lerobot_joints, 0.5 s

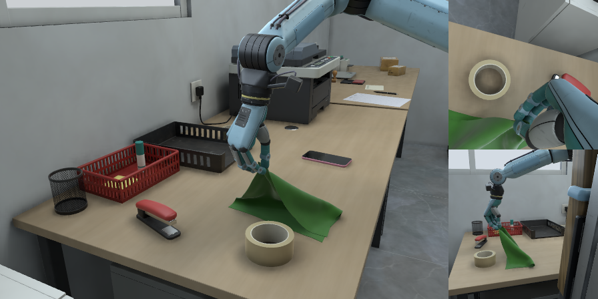R joints 7 64 68 95 -67 59 16, 711 279 161, -21 -41 -89, 41 79 -46, 0, tips 16 44 122, 21 56 125, 4 55 124, -13 52 122, -27 54 110. Torso joints 636. Camera 422 1000 483, 44 -83 -35, -89 -46 -2
{"j1.pos": 7.3, "j2.pos": 63.6, "j3.pos": 68.2, "j4.pos": 95.3, "j5.pos": -66.7, "j6.pos": 58.8, "j7.pos": 16.4, "grip.pos": 0, "thumb_x.pos": 16.0, "thumb_y.pos": 44.2, "thumb_z.pos": 122.3, "index_x.pos": 20.8, "index_y.pos": 55.9, "index_z.pos": 124.8, "middle_x.pos": 3.9, "middle_y.pos": 54.8, "middle_z.pos": 124.4, "ring_x.pos": -12.5, "ring_y.pos": 52.0, "ring_z.pos": 121.8, "little_x.pos": -27.1, "little_y.pos": 53.8, "little_z.pos": 109.6, "t1.pos": 636.1}

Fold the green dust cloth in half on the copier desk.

{"j1.pos": 3.1, "j2.pos": 66.0, "j3.pos": 63.4, "j4.pos": 86.1, "j5.pos": -64.1, "j6.pos": 62.6, "j7.pos": 22.0, "grip.pos": 0, "thumb_x.pos": 16.7, "thumb_y.pos": 51.1, "thumb_z.pos": 119.4, "index_x.pos": 21.0, "index_y.pos": 50.8, "index_z.pos": 122.8, "middle_x.pos": 4.1, "middle_y.pos": 53.5, "middle_z.pos": 123.9, "ring_x.pos": -12.5, "ring_y.pos": 51.9, "ring_z.pos": 121.8, "little_x.pos": -27.0, "little_y.pos": 53.7, "little_z.pos": 109.6, "t1.pos": 636.1}
